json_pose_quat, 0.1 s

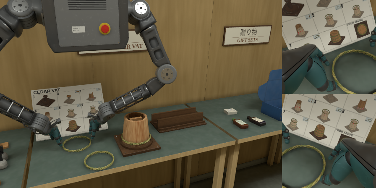R 111 11 48, 2 32 -95, 100 1 2, 32, tips 15 14 125, 15 79 126, 7 44 74, -10 40 66. L 111 179 39, 2 -33 -94, -100 0 -2, 32, tips 15 -15 124, 15 -79 125, 6 -44 74, -10 -40 66. Base. Camera -1056 124 692, 89 -31 -33, -34 -94 -1
{"right": {"position": [0.111, 0.011, 0.048], "rotation": [0.106, -0.694, -0.702, -0.120], "gripper": 0.032, "thumb": [0.015, 0.014, 0.125], "index": [0.015, 0.079, 0.126], "middle": [0.007, 0.044, 0.074], "ring": [-0.010, 0.040, 0.066]}, "left": {"position": [0.111, 0.179, 0.039], "rotation": [0.112, 0.698, -0.697, 0.123], "gripper": 0.032, "thumb": [0.015, -0.015, 0.124], "index": [0.015, -0.079, 0.125], "middle": [0.006, -0.044, 0.074], "ring": [-0.010, -0.040, 0.066]}, "base": [0.000, 0.000, 0.000]}

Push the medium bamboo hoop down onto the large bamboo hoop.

{"right": {"position": [0.112, 0.010, 0.033], "rotation": [0.110, -0.694, -0.701, -0.121], "thumb": [0.015, 0.015, 0.125]}, "left": {"position": [0.113, 0.182, 0.029], "rotation": [0.112, 0.700, -0.695, 0.118], "thumb": [0.015, -0.014, 0.124], "index": [0.015, -0.080, 0.125]}}
